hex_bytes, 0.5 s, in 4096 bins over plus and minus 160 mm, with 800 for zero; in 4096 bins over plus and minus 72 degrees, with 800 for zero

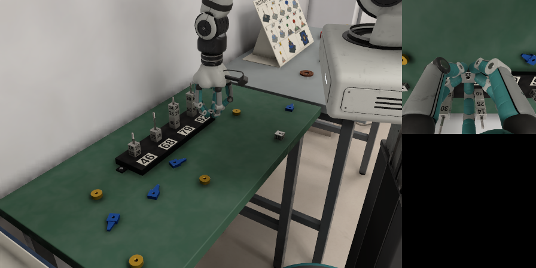R 23 504 938, 0 100 0, -100 0 -4, 20, tips 0 -17 145, 15 -7 145, 10 13 146, -12 16 147, -18 -6 146. Base. Camera 599, -1 53 85, 100 2 0

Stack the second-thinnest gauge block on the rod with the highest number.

3EAA1848B8007F380FF7980080080080E81280D8008008007F47FD7F7800800800800800800
